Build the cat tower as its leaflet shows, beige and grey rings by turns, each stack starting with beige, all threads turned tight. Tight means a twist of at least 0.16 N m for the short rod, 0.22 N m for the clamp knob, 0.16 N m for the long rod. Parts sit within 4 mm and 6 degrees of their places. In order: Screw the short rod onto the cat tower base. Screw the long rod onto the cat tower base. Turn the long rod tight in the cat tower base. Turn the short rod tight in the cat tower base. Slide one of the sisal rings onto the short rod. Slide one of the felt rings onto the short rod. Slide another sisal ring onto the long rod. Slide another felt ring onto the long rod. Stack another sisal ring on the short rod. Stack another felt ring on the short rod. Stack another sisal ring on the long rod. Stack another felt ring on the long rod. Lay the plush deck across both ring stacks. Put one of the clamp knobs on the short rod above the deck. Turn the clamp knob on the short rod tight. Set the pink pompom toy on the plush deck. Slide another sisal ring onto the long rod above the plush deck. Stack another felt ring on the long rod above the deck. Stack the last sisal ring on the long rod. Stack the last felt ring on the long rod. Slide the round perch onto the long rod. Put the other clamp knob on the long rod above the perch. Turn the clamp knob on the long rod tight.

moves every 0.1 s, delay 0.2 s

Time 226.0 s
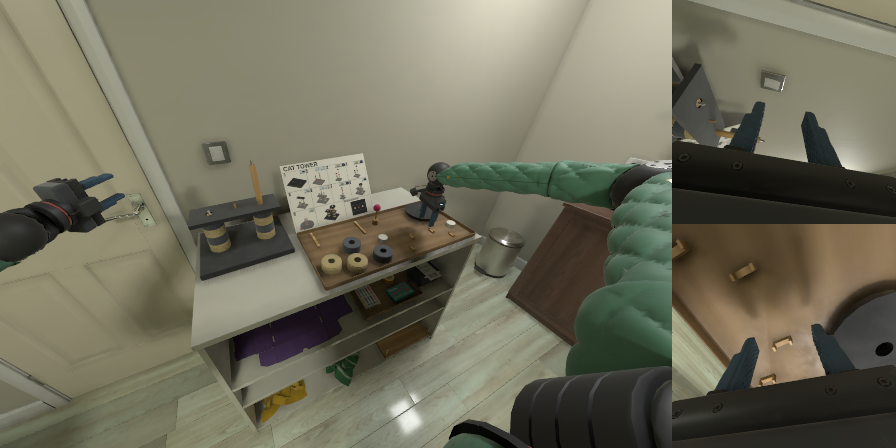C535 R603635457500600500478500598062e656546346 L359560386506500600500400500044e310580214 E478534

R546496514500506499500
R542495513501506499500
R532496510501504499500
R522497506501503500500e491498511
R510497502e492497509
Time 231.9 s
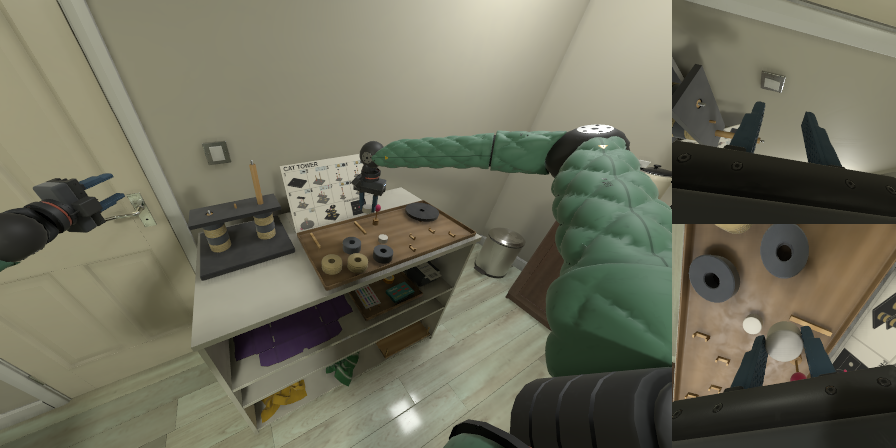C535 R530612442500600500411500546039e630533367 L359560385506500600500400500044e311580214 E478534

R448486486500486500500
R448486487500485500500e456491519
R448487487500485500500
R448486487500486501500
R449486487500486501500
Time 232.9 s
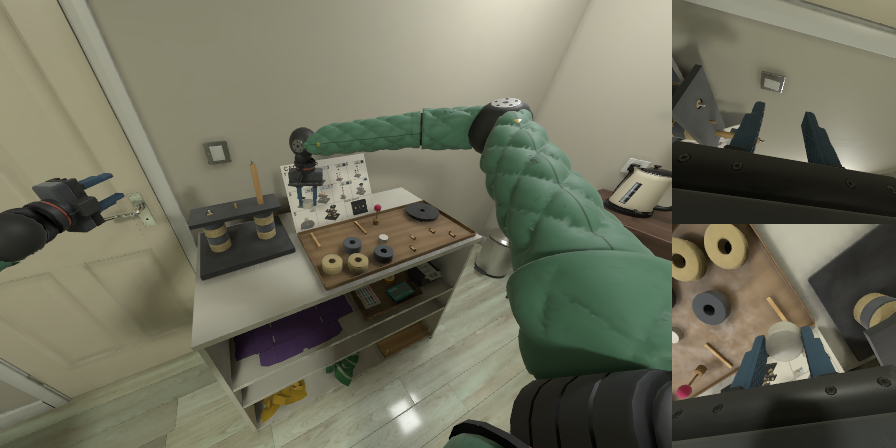C535 R471598429500600500400500490039e586523383 L360560385506500600500400500044e311580213 E478534

R448489490500485501500e446499507
R447488491501485501500
R447491492501485500500
R447493495500485500500
R446496497500485500500e437509500
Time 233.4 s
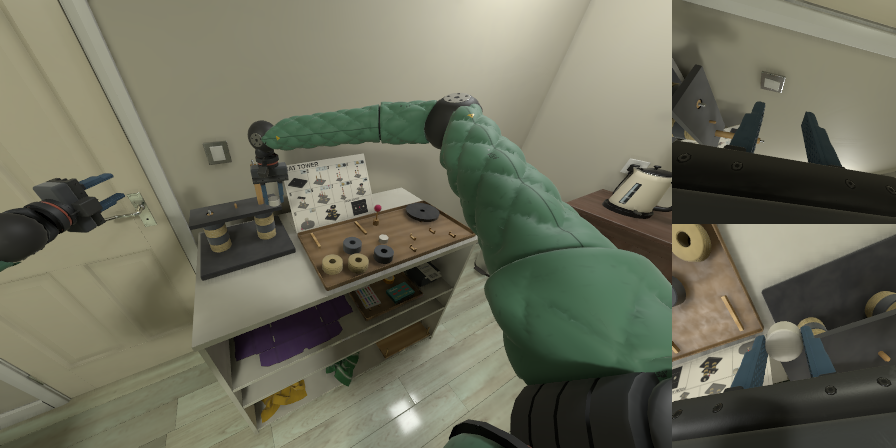C535 R443594424500600500407500463039e561522386 L360560385506500600500400500044e312580214 E478534

R447499501500485501500e437512498
R448499503501486501500e437513495
R447501504501486501500
R447501504501486501500
R448501505501485500500
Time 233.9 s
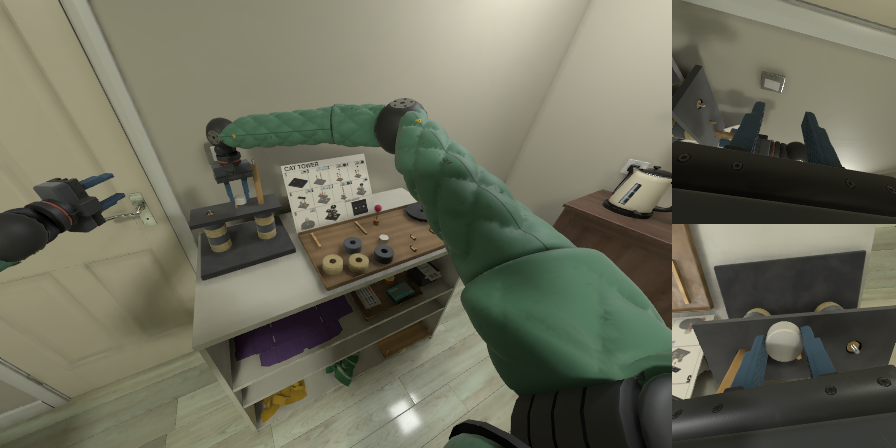C535 R416593424500600499419500442039e538524385 L360560385506500600500400500044e312580214 E478534

R448502505501485500500
R455505504501488501500
R467508503501491501500
R484510502501495501500
R496510500
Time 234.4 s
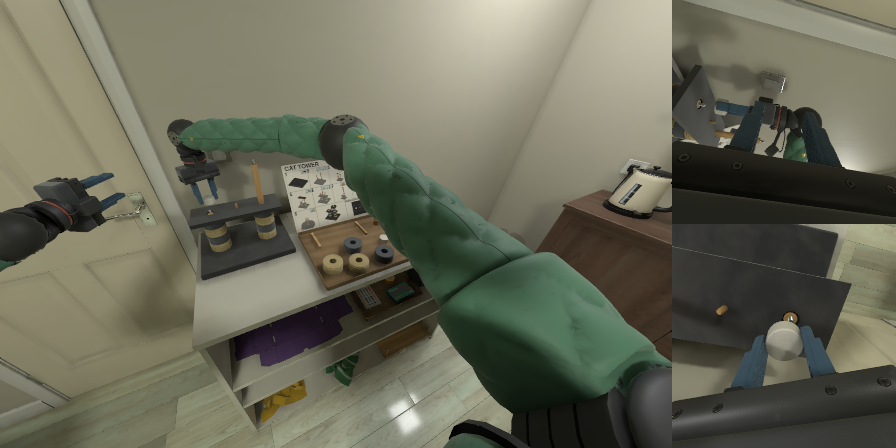C535 R388595426500600499437500423039e507532378 L361560385506500600500400500044e313580214 E478534

R503505500
R503501500500500500500
hold
hold
hold
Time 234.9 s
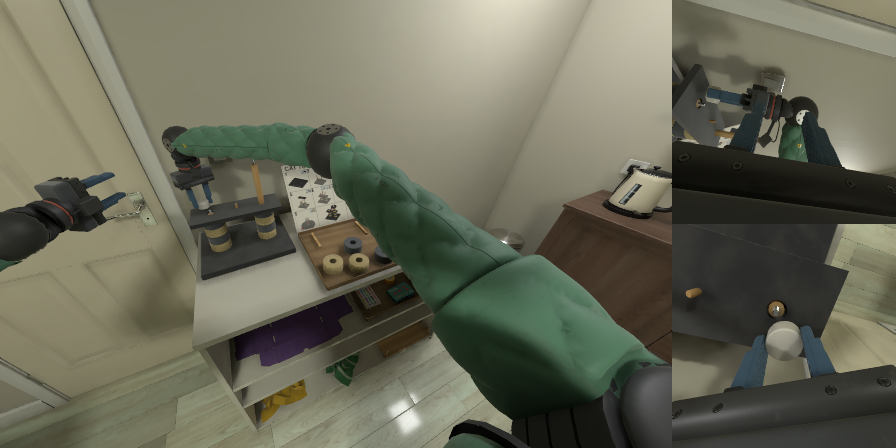C535 R384599427500600500440500420039e501536376 L361560385506500600500400500044e312580214 E478534

hold
hold
hold
R503498499
R504499499
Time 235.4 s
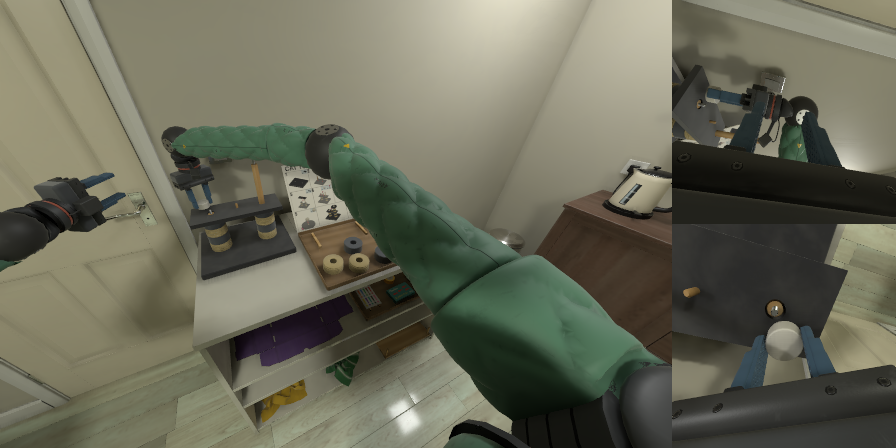C535 R384599427500600500440500420039e502536376 L361560385506500600500400500044e313580214 E478534

R504499500
hold
R502498499
hold
hold
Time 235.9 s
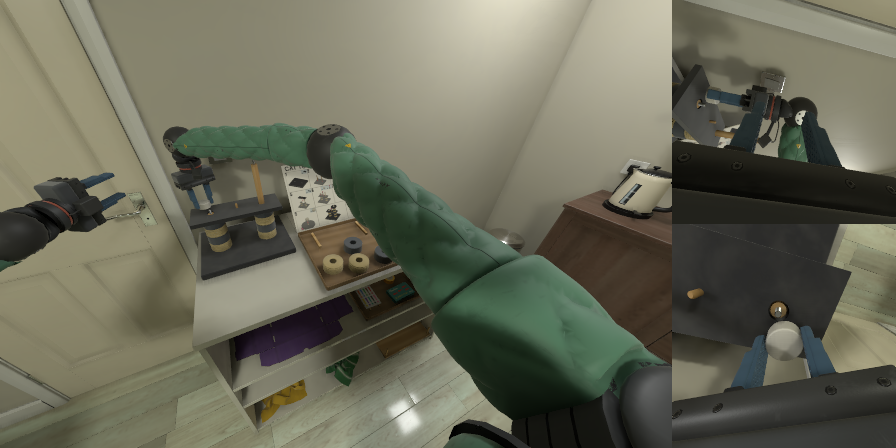C535 R384600427500600500440500420039e502536377 L361560385506500600500400500044e313580214 E478534

R505498497
R508498495
R511498493
R512497492
R512497493
R509498494
R506500496e491505498
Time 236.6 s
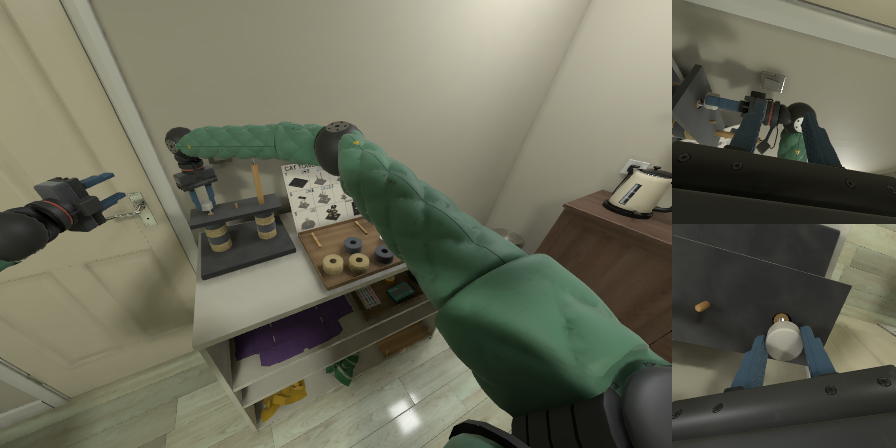C535 R388599425500600500440500420039e508534379 L361560385506500600500400500044e313580214 E478534

R504501498e488505497
R502503499
R502505499
R502506499
R502506499
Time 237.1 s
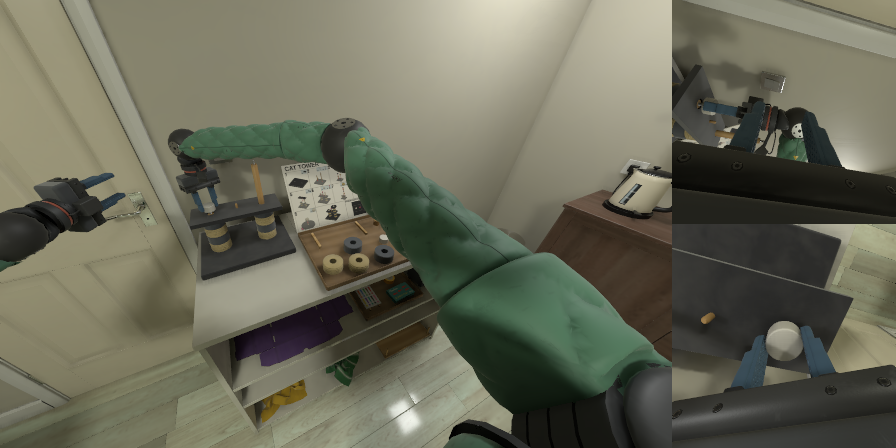C535 R390601424500600500440500420039e510534380 L361560385506500600500400500044e313580214 E478534

R502503499
R502502499
hold
hold
R502502499500523500500
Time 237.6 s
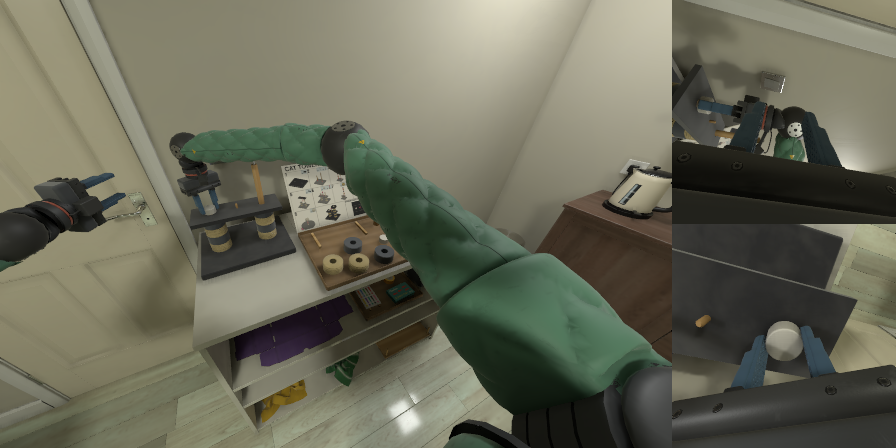C535 R390603424500600500440500420039e510534380 L361560385506500600500400500044e313580214 E478534

R502502499500545500500
R502502499500555500500
R503502499500556500500
R503502500500556500500e487502495
R503502500500556500500
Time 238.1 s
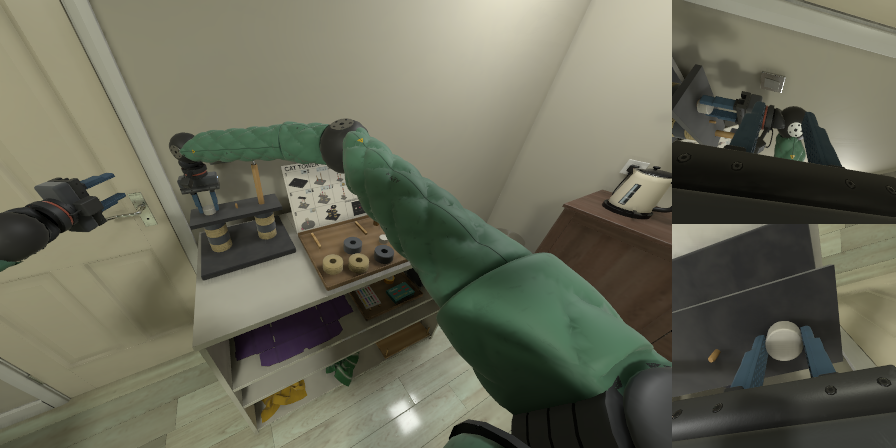C535 R390603424500600500402500479039e510533379 L361560385506500600500400500044e313580214 E478534

R503502500500556500500
R504502500500556500500e486501495
R504502500500556500500e485498494
R504501499500557500500
R504501499500557500500
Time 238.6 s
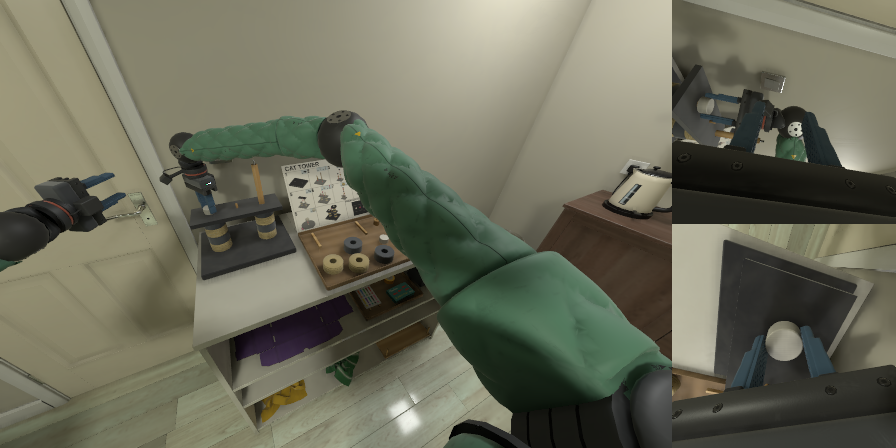C535 R390603424500600500423500564039e509529378 L361560385506500600500400500044e313580215 E478534

R504501499500556499500
R505501499500555499500
R505501498500555499500
R505501498500556499500e483500493
R505501498500555499500e482499492
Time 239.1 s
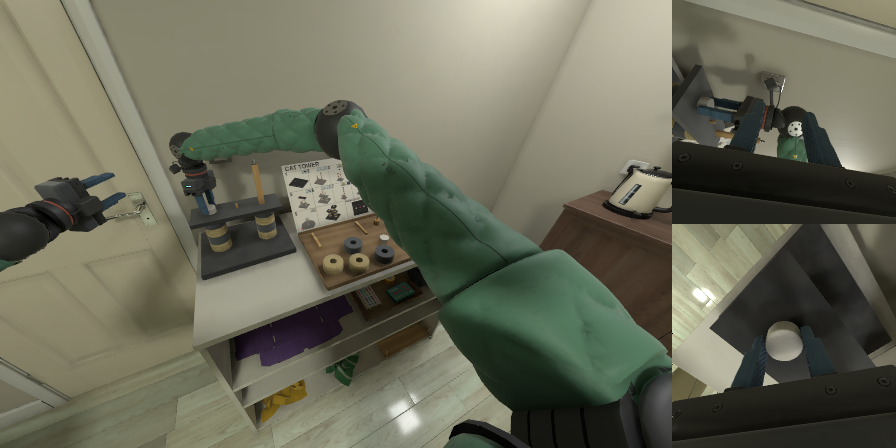C535 R390603424499600500515500599039e508524377 L361560385506500600500400500044e313580214 E478534

R505501498499556499500e482501492
R505501498499556499500
R504501497500555499500
R504501497499557499500
R504501497499556499500
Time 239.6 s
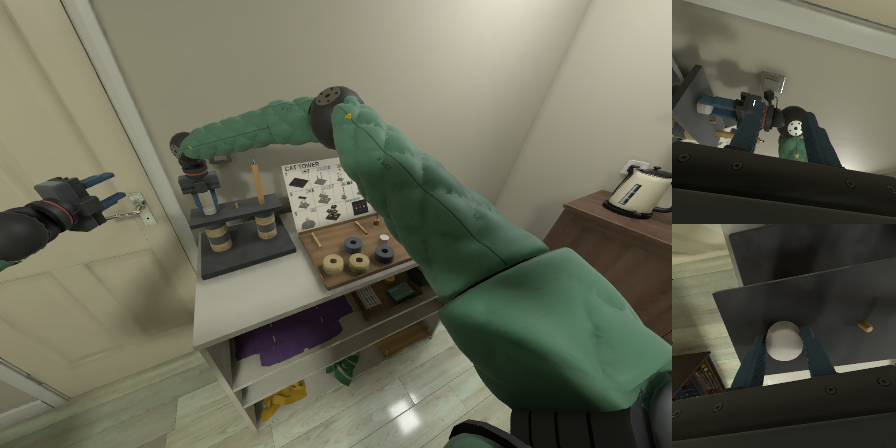C535 R390603424499600500592500539039e506518374 L361560385506500600500400500044e313580214 E478534

R504500497499555499500
R504500497499557499500e480501491
R503500497499556499500e479502490
R503500497500556499500
R503500497499555499500
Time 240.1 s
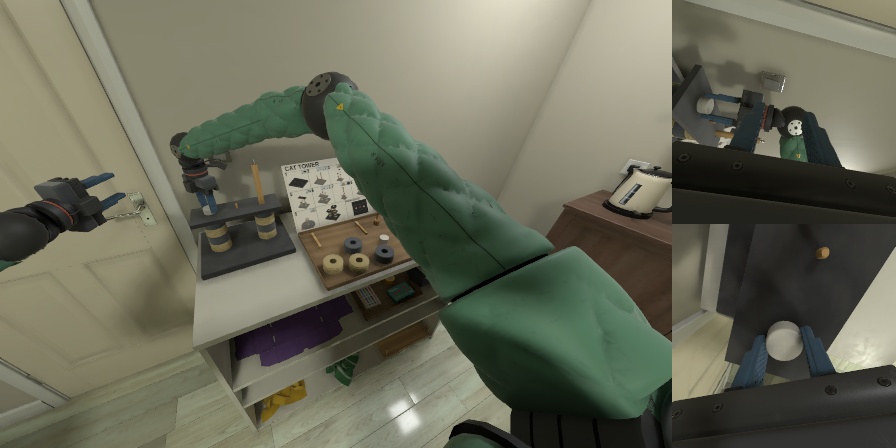C535 R390603424500600500575500434039e501511369 L361560385506500600500400500044e313580214 E478534

R503500498499556500500
R502500498500551500500
R502500498499534499500
hold
hold
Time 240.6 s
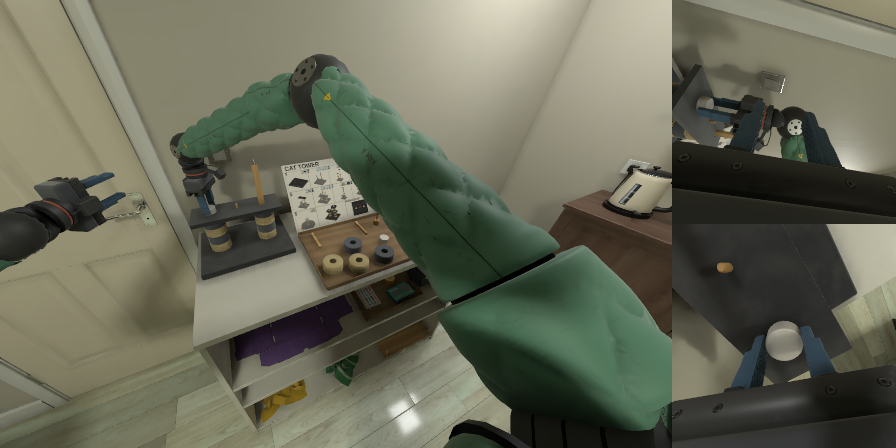C535 R390603424500600500500500400039e498506366 L361560385506500600500400500044e313580214 E478534

hold
R502500498500501500510
R502500498500501500509
hold
hold
R502498499500496500500
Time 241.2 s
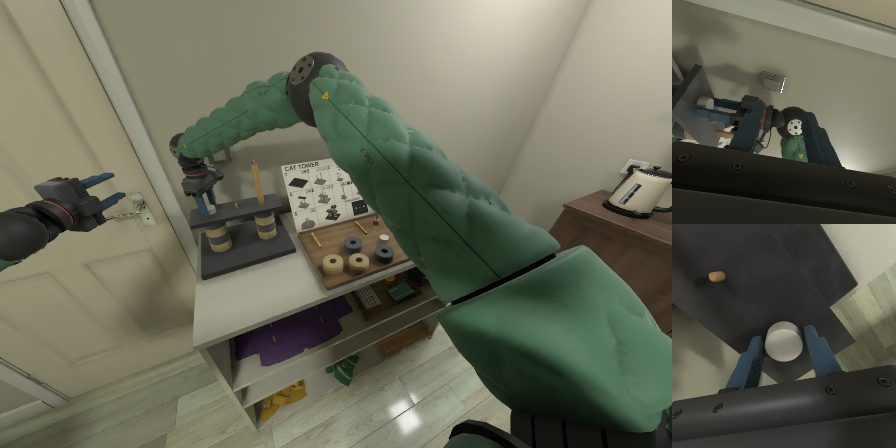C535 R390603424500600500494500400049e497506365 L361560385506500600500400500044e313580214 E478534

R502498499500477500500e500527511
R502498499500456500500e507540520
R503500501500446500500
R503500500500445500500
R501498498500444500500
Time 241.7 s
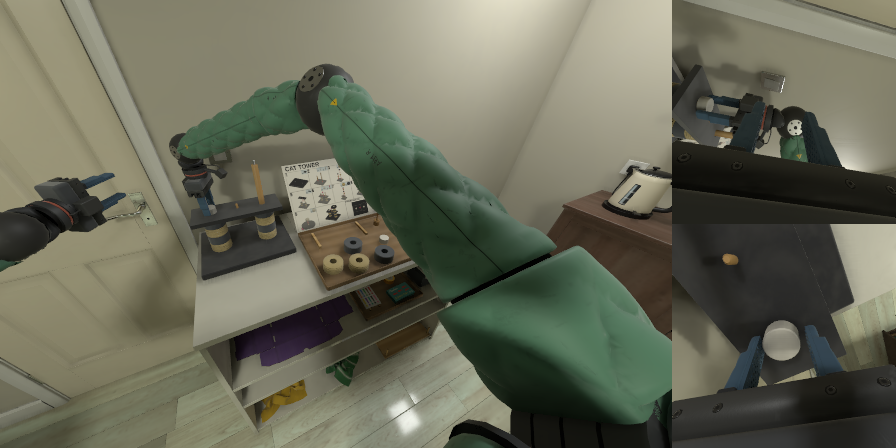C535 R390603424500600500528500404048e502512370 L361560385506500600500400500044e313580215 E478534

R501498498500444500500
R502498499500444500500
R502499499500444500500
R502498500500445500500
R501498500500445500500
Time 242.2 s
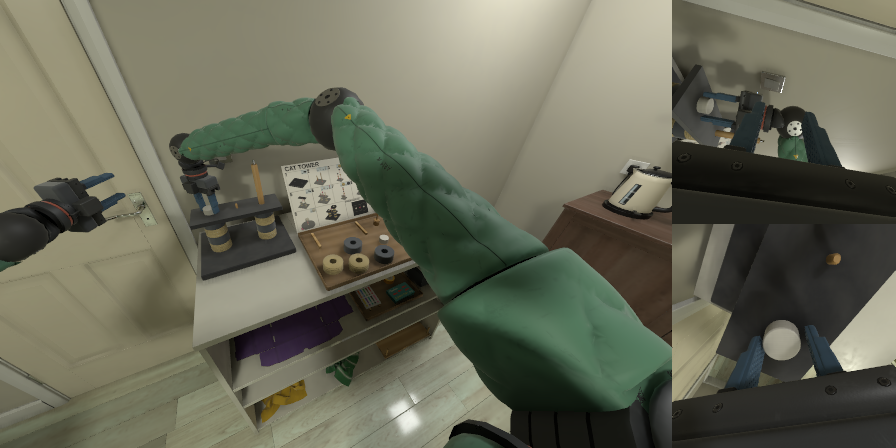C535 R390603424501600500597499475048e506519374 L361560385506500600500400500044e313580214 E478534

R502499499500445500500e491519501
R502499499500443501500
R501498499500444501500
R502499499500444500500
R501498499500444500500
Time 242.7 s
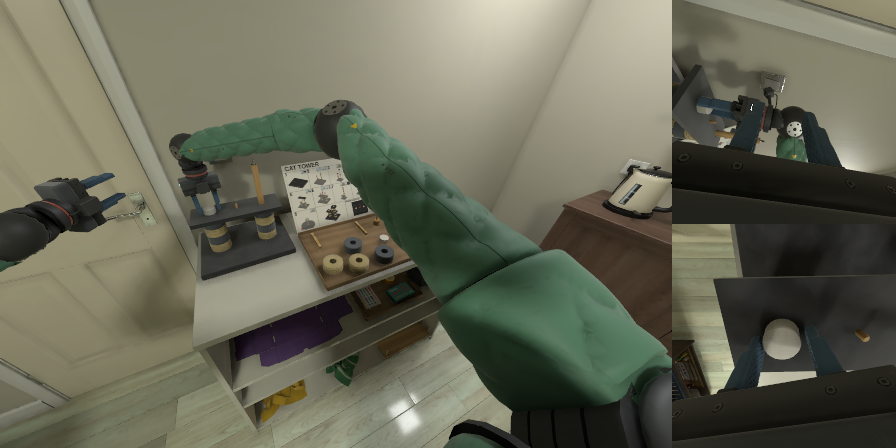C535 R390603424500600500564500577048e508526377 L361560385506500600500400500044e313580214 E478534

R501498499500444500500e489517499
R502499499500445500500
R502499499500444500500
R502498499500444500500
R502498499500445500500
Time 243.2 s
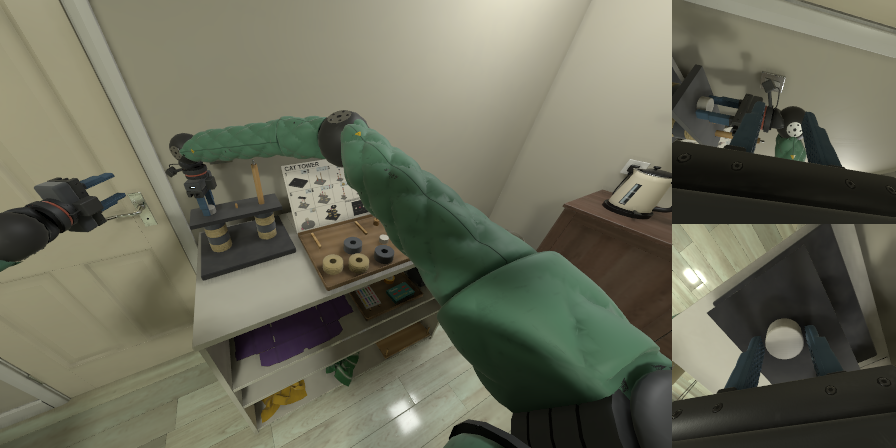C535 R390603423500600500466500594048e509531379 L361560385506500600500400500044e313580214 E478534

R502499499500445500500e488514498
R501499499500443500500
R501497499500443500500
R502498499500445500500
R502499499500444500500
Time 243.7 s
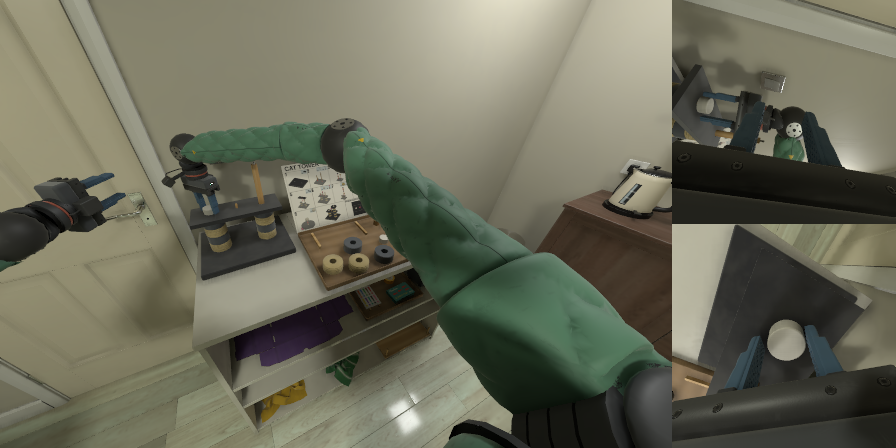C535 R390603423500600500404500529048e510534379 L361560385506500600500400500044e313580214 E478534

R502499499500444500500
R501499499500445500500e487510496
R501498499500447500500
R501497499500466500500
R502498499
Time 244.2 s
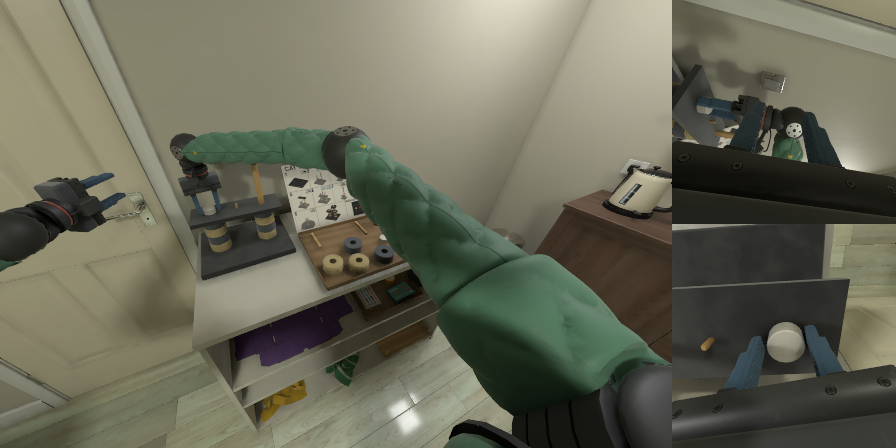C535 R390603423500600500426500433048e511537380 L361560385506500600500400500044e313580214 E478534

hold
R502499499500500500460
R502498499500500500460
R501498499500500500460
R501498500500500500461
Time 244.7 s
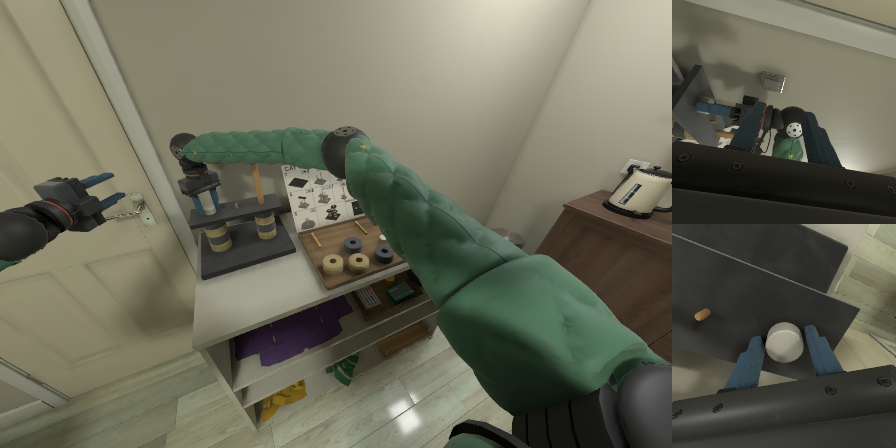C535 R390603423500600500449500414044e511538380 L361560385506500600500400500044e313580214 E478534

R501498499500504500500
R501498499500524500500
R502498500500544500500
R502498500500553500500
R502498500501555500500
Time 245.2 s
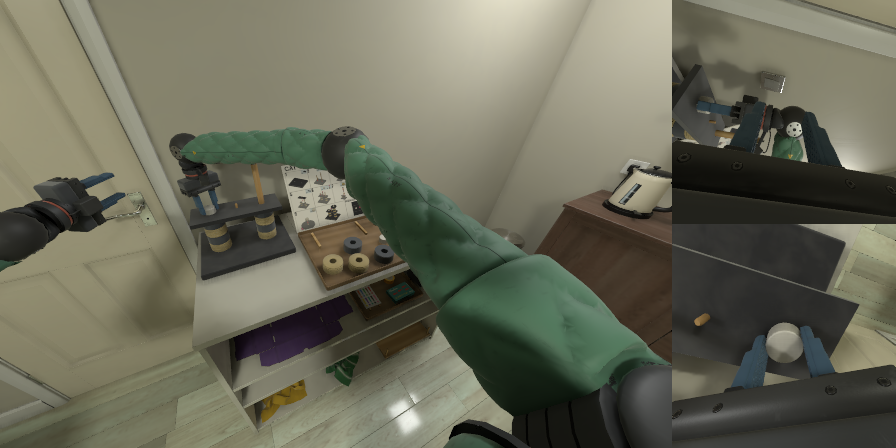C535 R390603423500600500430500428038e510537380 L361560385506500600500400500044e313580214 E478534

R502498500501556500500
R503498501500557500500e486500495
R503498501500557500500
R504498501501557500500
R504498501500556500500
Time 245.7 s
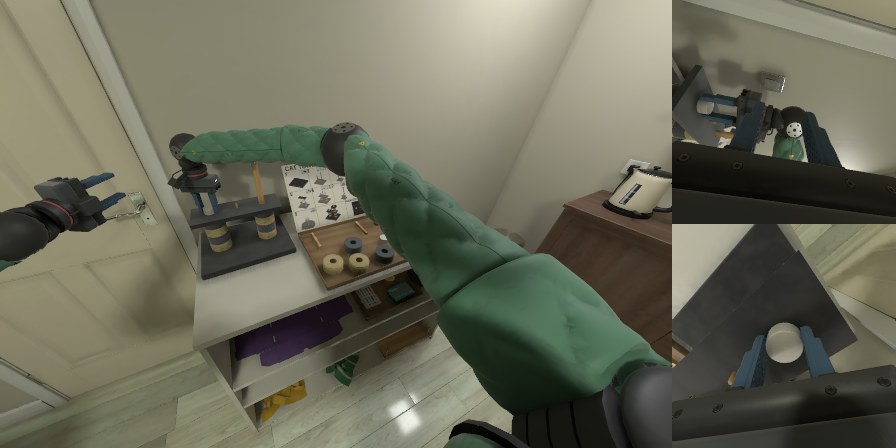C535 R390603423500600500401500511038e510535380 L361560385506500600500400500044e313580214 E478534

R504498501500556499500
R505498500500556499500e484500494
R505498500500556499500e486499493
R506498499500557499500e485500494
R506498499500557499500e485501494
